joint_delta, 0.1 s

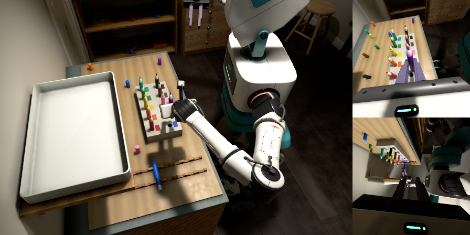R joints 118 110 -88 108 -22 97 120, 260 -335 270, 12 92 -37, -99 13 0, 31. L joints 124 68 -111 126 -54 49 -28, 389 99 162, 16 -70 -69, -97 -22 0, 17. Torso joints 234. Base. Camera 403 792 929, -3 -64 -77, -100 4 0

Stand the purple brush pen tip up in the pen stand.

L427496503500509397442483
